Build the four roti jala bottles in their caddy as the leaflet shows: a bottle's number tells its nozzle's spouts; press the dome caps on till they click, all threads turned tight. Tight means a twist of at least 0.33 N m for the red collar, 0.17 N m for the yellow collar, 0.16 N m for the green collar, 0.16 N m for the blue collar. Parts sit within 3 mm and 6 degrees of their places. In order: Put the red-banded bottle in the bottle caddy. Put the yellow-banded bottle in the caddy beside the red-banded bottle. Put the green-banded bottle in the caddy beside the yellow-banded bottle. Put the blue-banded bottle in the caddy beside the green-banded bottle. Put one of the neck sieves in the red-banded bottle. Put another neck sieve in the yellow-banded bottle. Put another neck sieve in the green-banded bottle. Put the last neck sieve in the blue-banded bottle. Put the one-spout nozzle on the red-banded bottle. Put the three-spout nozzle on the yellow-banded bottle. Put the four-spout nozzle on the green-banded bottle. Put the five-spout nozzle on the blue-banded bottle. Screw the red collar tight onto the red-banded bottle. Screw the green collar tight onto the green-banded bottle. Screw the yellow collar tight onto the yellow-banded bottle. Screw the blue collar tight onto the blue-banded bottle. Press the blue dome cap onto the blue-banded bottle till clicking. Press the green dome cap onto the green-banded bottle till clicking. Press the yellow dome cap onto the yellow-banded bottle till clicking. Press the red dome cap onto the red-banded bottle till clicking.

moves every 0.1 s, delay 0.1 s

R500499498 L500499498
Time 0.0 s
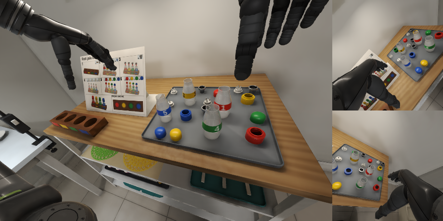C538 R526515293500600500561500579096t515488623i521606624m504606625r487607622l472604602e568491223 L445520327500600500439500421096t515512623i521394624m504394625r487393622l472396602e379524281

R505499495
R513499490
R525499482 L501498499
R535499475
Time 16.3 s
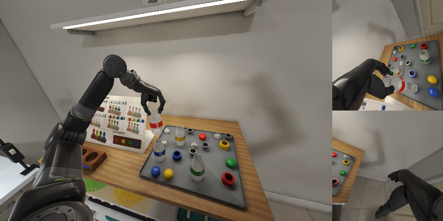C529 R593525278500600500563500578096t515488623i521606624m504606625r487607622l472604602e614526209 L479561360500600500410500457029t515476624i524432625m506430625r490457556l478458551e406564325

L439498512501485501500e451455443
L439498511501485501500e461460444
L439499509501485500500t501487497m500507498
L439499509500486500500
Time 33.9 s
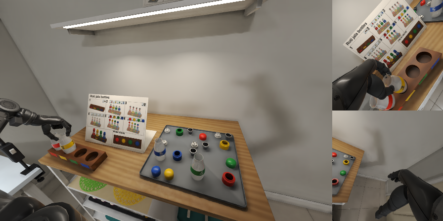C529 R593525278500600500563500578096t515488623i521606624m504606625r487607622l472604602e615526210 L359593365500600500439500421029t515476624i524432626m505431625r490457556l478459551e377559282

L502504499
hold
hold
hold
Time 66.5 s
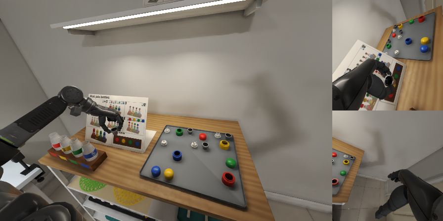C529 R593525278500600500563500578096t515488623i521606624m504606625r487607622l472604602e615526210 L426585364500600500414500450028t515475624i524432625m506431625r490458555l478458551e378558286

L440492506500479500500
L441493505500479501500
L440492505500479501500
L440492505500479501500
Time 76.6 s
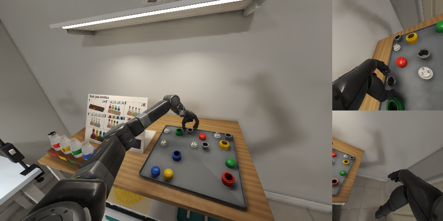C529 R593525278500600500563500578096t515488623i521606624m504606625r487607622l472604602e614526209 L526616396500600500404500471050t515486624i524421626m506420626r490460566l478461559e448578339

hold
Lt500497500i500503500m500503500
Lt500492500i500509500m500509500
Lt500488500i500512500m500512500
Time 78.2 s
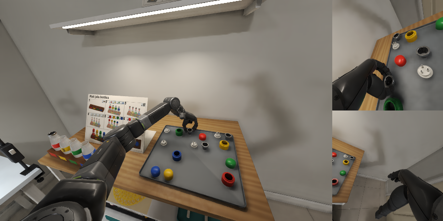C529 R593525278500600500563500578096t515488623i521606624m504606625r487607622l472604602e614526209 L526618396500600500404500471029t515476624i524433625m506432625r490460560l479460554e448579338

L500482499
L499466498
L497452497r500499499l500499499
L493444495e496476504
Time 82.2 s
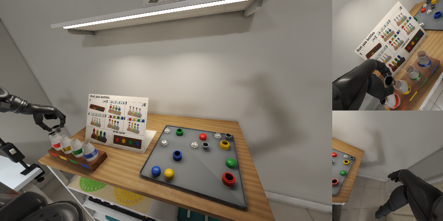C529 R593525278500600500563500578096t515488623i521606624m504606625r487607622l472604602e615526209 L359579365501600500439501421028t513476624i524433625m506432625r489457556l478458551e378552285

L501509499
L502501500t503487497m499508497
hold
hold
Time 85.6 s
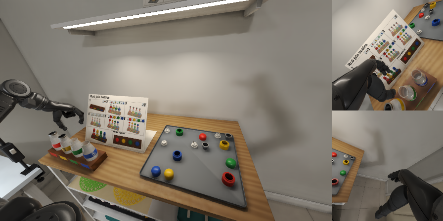C529 R593525278500600500563500578096t515488623i521606624m504606625r487607622l472604602e615526210 L384576366499600499438499421050t515486624i524421626m506421625r490460564l478460557e376553277

L564501499
L563501499l501500501
L564501499
L564501499
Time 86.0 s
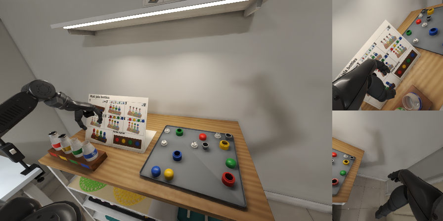C529 R593525278500600500563500578096t515488623i521606624m504606625r487607622l472604602e615526210 L408577365499600499438499421050t515486624i523421626m507420625r490460566l478460559e376552277

L564501499l500501501
L563501499
L563501499501501499500
L563500499
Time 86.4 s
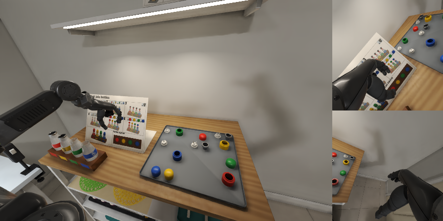C529 R593525278500600500563500578096t515488623i521606624m504606625r487607622l472604602e615526210 L432578365500600499438499421050t515486624i523421626m507420625r490460566l479461560e378551284

L564501499
L564501499
L563501499
L563500498
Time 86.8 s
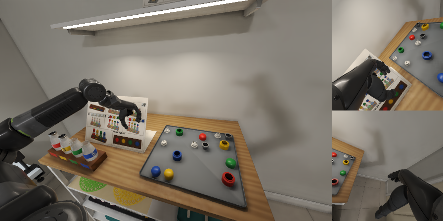C529 R593525278500600500563500578096t515488623i521606624m504606625r487607622l472604602e615526210 L456578365500600500438500422050t515486624i523421626m507420625r490460566l478461560e384552298

L563500498500501500500
L563501498
L564501499
L562500499
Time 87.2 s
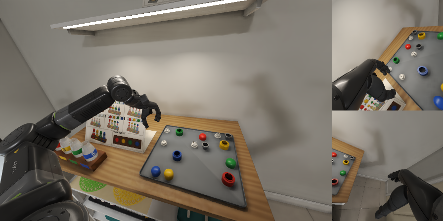C529 R593525278500600500563500578096t515488623i521606624m504606625r487607622l472604602e615526210 L480579365500600500437500422050t515486624i523421626m507420625r490460566l478461560e397558317

L562500498e556512538
L563501497e557508533
L562500497
L562501498
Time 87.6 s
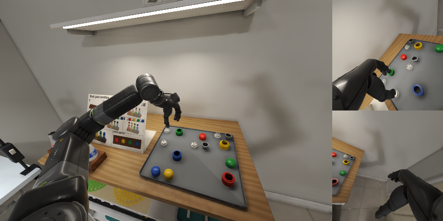C529 R593525278500600500563500578096t515488623i521606624m504606625r487607622l472604602e614526210 L503580365500600499437499422050t515486624i523421626m507420625r490460566l478461560e417563332

L561505498
L559512498
L553525497501501500500
L545536498
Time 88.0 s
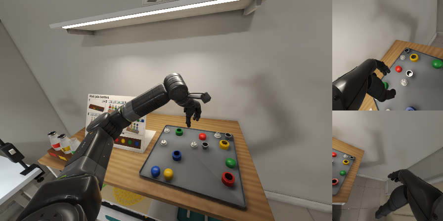C529 R593525278500600500563500578096t515488623i521606624m504606625r487607622l472604602e614526210 L526582365500600499437499422050t515486624i523421626m507420625r490460566l478461560e439566339

L532547498
L520549499e509521497
L509544499e500517497
L503532499
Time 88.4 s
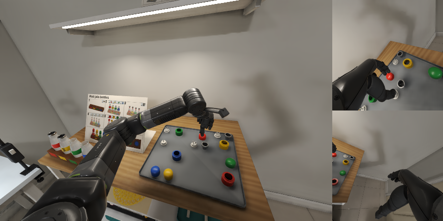C529 R593525278500600500563500578096t515488623i521606624m504606625r487607622l472604602e614526209 L540598365499600499436499423050t515486624i523421626m507420625r490460566l478461560e449573340

L500517499
hold
hold
L499499499
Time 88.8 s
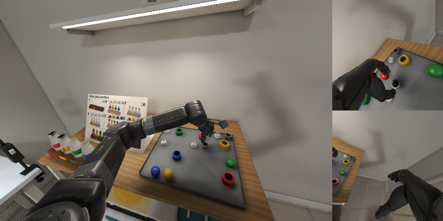C529 R593525278500600500563500578096t515488623i521606624m504606625r487607622l472604602e614526209 L541607365500600500436500423050t515486624i523421626m507420625r490460566l478461560e449576339

hold
hold
hold
L498499499
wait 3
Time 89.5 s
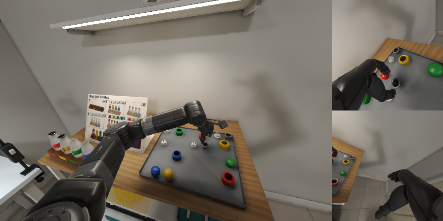C529 R593525278500600500563500578096t515488623i521606624m504606625r487607622l472604602e614526209 L541607365500600500436500423050t515486624i523421626m507420625r490460566l478461560e448576339

L500509498
L500520498
L499529497
L499527498
L499517499
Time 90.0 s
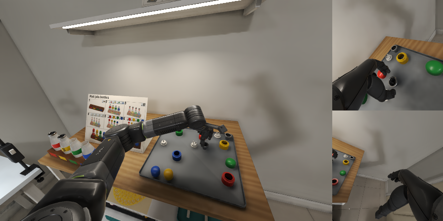C529 R593525278500600500563500578096t515488623i521606624m504606625r487607622l472604602e614526210 L541613364500600500436500423050t515486624i523421626m507420625r490460566l478461560e447579339

hold
hold
Lt500497500i500503500m500503500
Lt500492500i500509500m500509500
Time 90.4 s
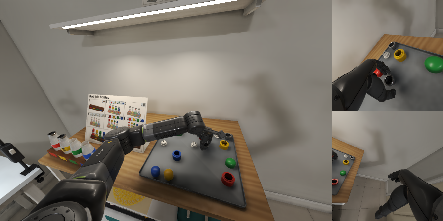C529 R593525278500600500563500578096t515488623i521606624m504606625r487607622l472604602e614526209 L541618364500600500436500423050t515486624i523421626m507420625r490460566l478461560e447581338

L500499499t500488500i500512500m500512500
Lt500489500i500506500m500510500
Lt500497500i500505500
Li500503499m500502499
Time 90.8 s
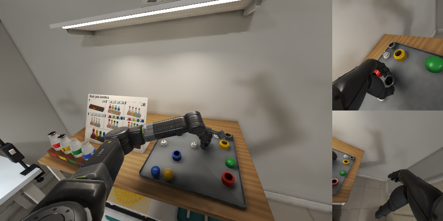C529 R593525278500600500563500578096t515488623i521606624m504606625r487607622l472604602e614526209 L541618364500600500436500423031t515477625i523431626m507431626r490460566l478461560e447581338

Lt501493498i500505499m499504498r500500497l500499498
Lt501486496i499506498m499505497l501500497
Lr500500497l501499497
Lt501486497i499508498m500507498r500500497l501499497
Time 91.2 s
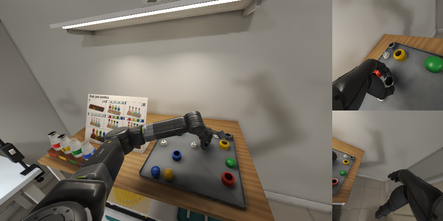C529 R593525278500600500563500578096t515488623i521606624m504606625r487607622l472604602e614526209 L541618364500600500436500423029t515476624i524432625m506432625r490460564l479461558e447581338

Lr500500497
Lr500500497l500500498
Lr500500497l500500498
hold
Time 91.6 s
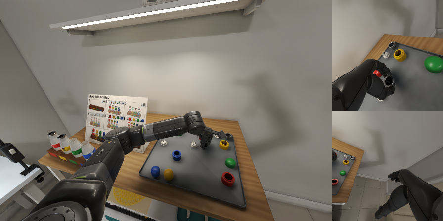C529 R593525278500600500563500578096t515488623i521606624m504606625r487607622l472604602e614526209 L541618364500600500436500423028t515476624i524433625m506432625r490460561l479460555e447581338

L499492499r500499497l500499498
L499481499
L493469499
L481462499500501500500r500499499l500499499
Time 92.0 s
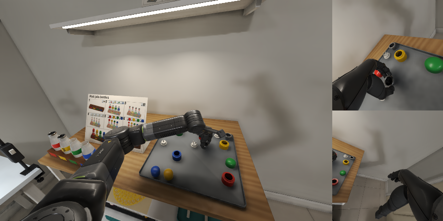C529 R593525278500600500563500578096t515488623i521606624m504606625r487607622l472604602e614526209 L541616364500600500436500423028t515476624i524433625m506432625r490459557l478459552e447580338

L464463499e467481499
L450472498500502500500e453482494
L441481498500502500500r500498499
L439485497499503500500
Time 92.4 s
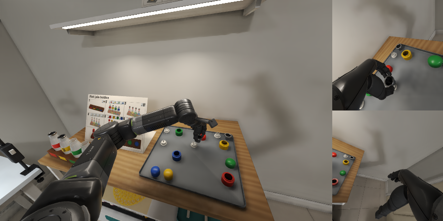C529 R593525278500600500563500578096t515488623i521606624m504606625r487607622l472604602e614526209 L529603364500600500435500424028t515476624i524433625m506432625r490458556l478458551e436574338

L440485498499503500500
L440485498499503501500
L440486497500503501500
L439485497
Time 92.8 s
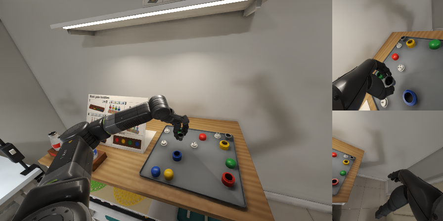C529 R593525278500600500563500578096t515488623i521606624m504606625r487607622l472604602e614526209 L507598363500600500433500426028t515476624i524433625m506432625r490457556l478458551e415568330

L439485497500502500500
L440485497499503500500
L440485497499503500500
L440485498500503500500e464477452
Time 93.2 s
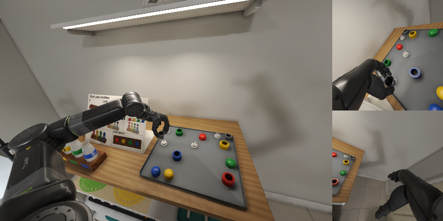C529 R593525278500600500563500578096t515488623i521606624m504606625r487607622l472604602e615526210 L484593363500600500430500428028t515476624i524433625m506432625r490457556l478458551e395558315

L440485498500502500500e470480452
L440485497500503500500e475484453
L439485497e480486456
L440484498500503500500e484492460
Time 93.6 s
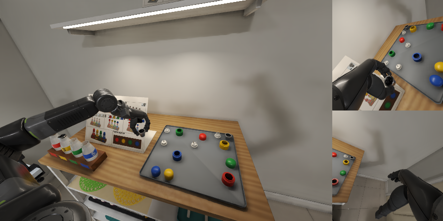C529 R593525278500600500563500578096t515488623i521606624m504606625r487607622l472604602e615526210 L460587362500600500428500431028t515476624i524433625m506432625r490457556l478458551e383549296

L440485498e487496464
L441486498499503500500e490500470
L441485498499503501500
L440485498500503501500
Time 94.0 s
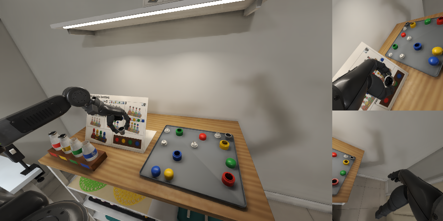C529 R593525278500600500563500578096t515488623i521606624m504606625r487607622l472604602e615526210 L437582361501600500426501433028t515476624i524433625m506432625r490457556l478458551e378547282

L440485498500503501500
L440486498
L441486498499502500500
L440485498500502501500
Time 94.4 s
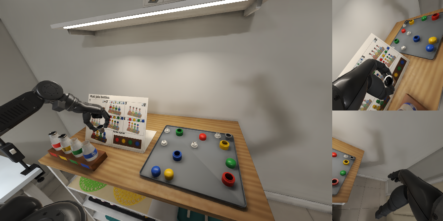C529 R593525278500600500563500578096t515488623i521606624m504606625r487607622l472604602e615526210 L414577360500600500423500436028t515476624i524433625m506432625r490457556l478458551e376548275

L440485498500503501500
L441488498500503501500
L447499498
L455517499499502501500
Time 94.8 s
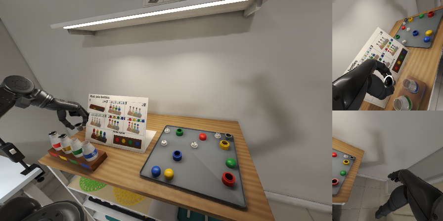C529 R593525278500600500563500578096t515488623i521606624m504606625r487607622l472604602e615526210 L391572359501600500421501439028t515476624i524433625m506432625r490457556l478458551e376549275

L470529500
L485531500
L497522500
L501510499
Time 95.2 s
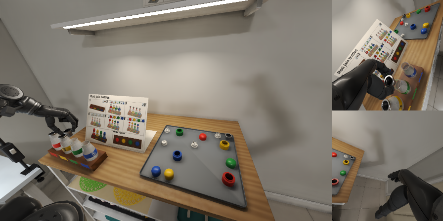C529 R593525278500600500563500578096t515488623i521606624m504606625r487607622l472604602e615526210 L378581359501600499420500440028t515476624i524433625m506432625r490457556l478458551e376551276

hold
hold
L501499500
hold
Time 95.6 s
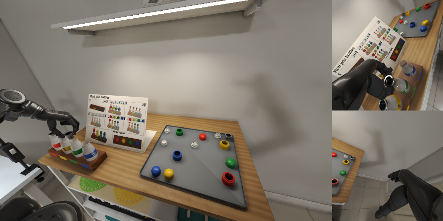C529 R593525278500600500563500578096t515488623i521606624m504606625r487607622l472604602e615526210 L377583359500600499420500440028t515476624i524433625m506432625r490457556l478458551e376552276

hold
L502499500
hold
hold
L502499500
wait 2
L502507501501500500500
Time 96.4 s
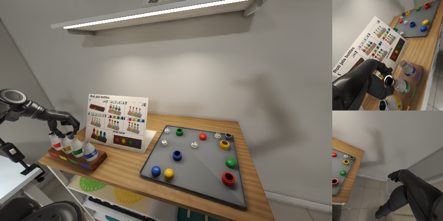C529 R593525278500600500563500578096t515488623i521606624m504606625r487607622l472604602e615526210 L378584359500600499420500440028t515476624i524433625m506432625r490457556l478458551e376552276

L502517502
L502523501
L501522500
L501514499
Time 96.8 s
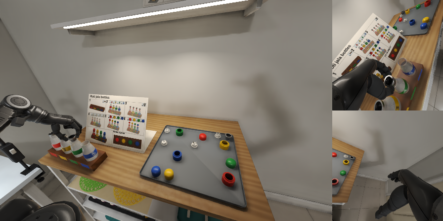C529 R593525278500600500563500578096t515488623i521606624m504606625r487607622l472604602e615526210 L378590359500600500420500440028t515476624i524433625m506432625r490457556l478458551e376554275

hold
L501501500
hold
hold
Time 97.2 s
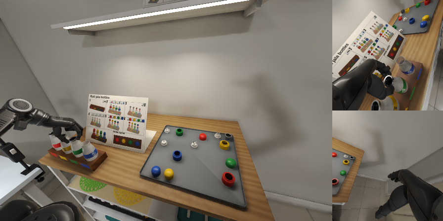C529 R593525278500600500563500578096t515488623i521606624m504606625r487607622l472604602e615526210 L378593360500600500420500440028t515476624i524433625m506433625r490457556l478458551e375555275

L501500500t501493498i499504499m500503499
L501498500t499500500i500501500m500500501
Lt500501500i500499500m500499500
L501496500t500501500i500498500m500498500
L501487500t500501500i500497500m500498499
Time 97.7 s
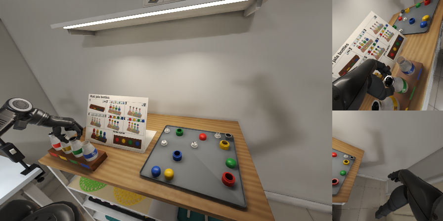C529 R593525278500600500563500578096t515488623i521606624m504606625r487607622l472604602e615526210 L378592359500600500420500440032t514478624i524432625m506431625r490457556l478458551e375555274

L503475500t500502500i500497500m500497500
L508460500t500507500i500491500m500492500r500502504l501502502
L517452501t501502500i500496500m500497500l500501503
L532456503t501505500i500494500m500494500r500502507l500502505
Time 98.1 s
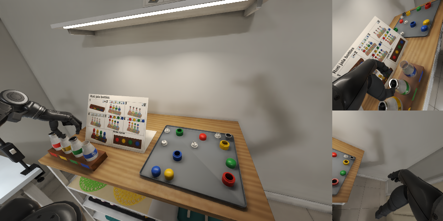C529 R593525278500600500563500578096t515488623i521606624m504606625r487607622l472604602e615526210 L379582359500600500420500440042t514483624i524425625m506425625r490458558l478459552e376553275

L547468504i500496500
L557483505500499500500r500500504l500500503
L561494506r500500502l501500502
L562501506500498499500r500500502
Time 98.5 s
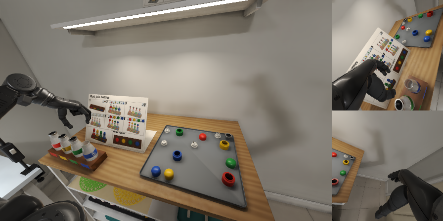C529 R593525278500600500563500578096t515488623i521606624m504606625r487607622l472604602e615526210 L397571361500600500421500439050t515486624i524421625m506421625r490459564l478460557e376549277

L563502506l500500501
L562502505l500500501
L562502505500499500500
L562502505
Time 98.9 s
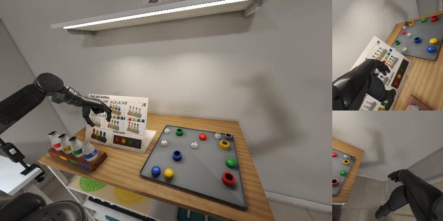C529 R593525278500600500563500578096t515488623i521606624m504606625r487607622l472604602e615526210 L420572364500600500421500438050t515486624i524421625m506421625r490459566l478460559e377548281

L563502505500499500500l500501501
L563502505501499499500
L562503506501498499500
L562502506
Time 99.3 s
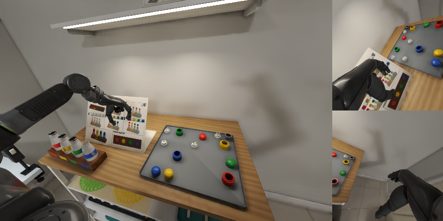C529 R593525278500600500563500578096t515488623i521606624m504606625r487607622l472604602e615526210 L443574366500600500422500437050t515486624i524421625m506421625r490459566l478461560e381548291

L563502505500499500500
L562502505500499500500
L562502505
L561502505500499500500
